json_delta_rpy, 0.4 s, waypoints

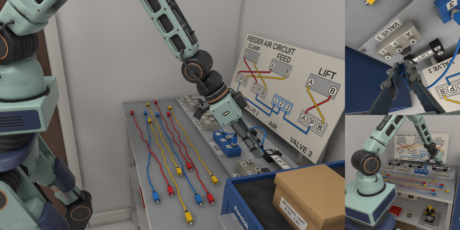R 652 -260 119, 57 -25 -78, 40 91 1, 12. Base. Camera 272 -794 504, 23 87 -43, 97 -25 2

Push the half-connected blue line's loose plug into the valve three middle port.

{"arm": {"position": {"x": -0.3, "y": -0.4, "z": -32.0}, "rotation": {"roll": 0.0, "pitch": -0.1, "yaw": 0.0}, "grip": 0.00}, "base": {"forward": 0.0, "left": -0.2, "turn_left": 0.0}}
